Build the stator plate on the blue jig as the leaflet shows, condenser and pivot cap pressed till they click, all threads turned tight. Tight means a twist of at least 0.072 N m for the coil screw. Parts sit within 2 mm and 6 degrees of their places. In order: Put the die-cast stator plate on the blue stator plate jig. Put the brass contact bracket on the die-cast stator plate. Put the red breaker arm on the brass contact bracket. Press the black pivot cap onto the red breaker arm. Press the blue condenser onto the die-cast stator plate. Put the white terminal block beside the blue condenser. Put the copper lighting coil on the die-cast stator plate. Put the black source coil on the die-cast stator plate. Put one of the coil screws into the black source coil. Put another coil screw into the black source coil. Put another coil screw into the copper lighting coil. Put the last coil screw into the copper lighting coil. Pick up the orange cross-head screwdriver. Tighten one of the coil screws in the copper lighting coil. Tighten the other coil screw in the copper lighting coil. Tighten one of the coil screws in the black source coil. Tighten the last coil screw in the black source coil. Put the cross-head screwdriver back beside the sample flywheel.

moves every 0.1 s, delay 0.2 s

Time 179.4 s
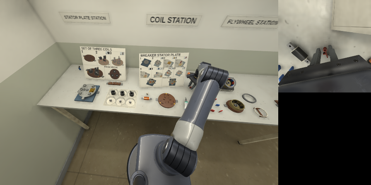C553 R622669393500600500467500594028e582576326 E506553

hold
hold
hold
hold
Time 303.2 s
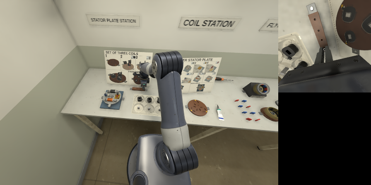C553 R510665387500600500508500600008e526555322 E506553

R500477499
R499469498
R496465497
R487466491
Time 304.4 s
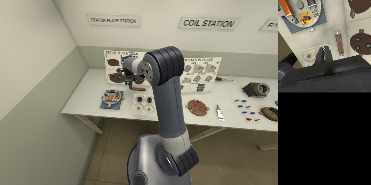C553 R477643367500600501508499600008e514543303 E506553

R450506469
R459509475
R471513481
R484515488
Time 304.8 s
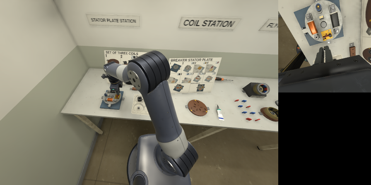C553 R456645355500600500508500600008e504545299 E506553

R493514494500500500500
R498511498
R500507499
hold
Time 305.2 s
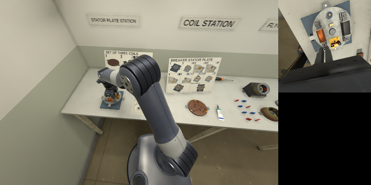C553 R451652351500600500508500600008e500548299 E506553

hold
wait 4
R502501500
R502503499
R502503499
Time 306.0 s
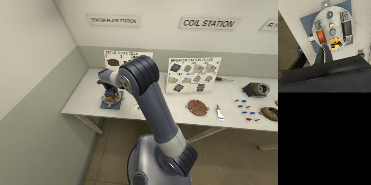C553 R451652351500600500508500600008e500548300 E506553

R501502499
R501501500
R501501499
R501502499
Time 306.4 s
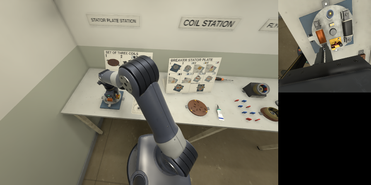C553 R451654351500600500508500600008e500549300 E506553

hold
R501501500
hold
hold
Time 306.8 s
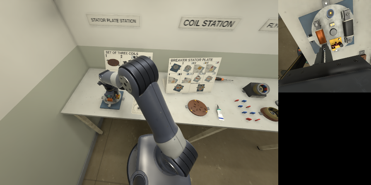C553 R451655351500600500508500600008e500549300 E506553

hold
R500500499
R500502499
R501504499
R501505499
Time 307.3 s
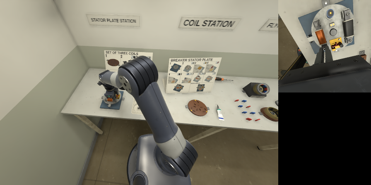C553 R451656351500600500508500600008e499549301 E506553

R501505500
R501503500
hold
hold
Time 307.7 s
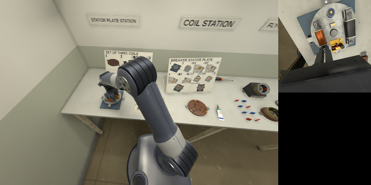C553 R451657351500600500508500600008e499550301 E506553

R501501499500500500510
R501501499500500500506
hold
hold
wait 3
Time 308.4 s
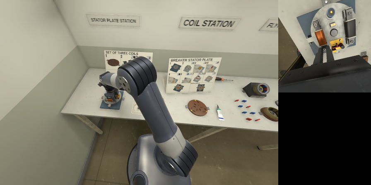C553 R451658351500600500508500600014e499550301 E506553

R501499500
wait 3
R501495499
R501491499
R501484499
R500480500
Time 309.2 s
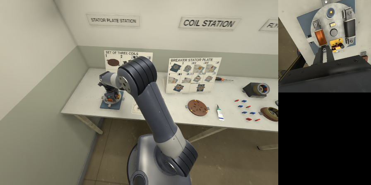C553 R451656351500600500508500600014e499549301 E506553

R500481500
R501486499
R501492499
hold
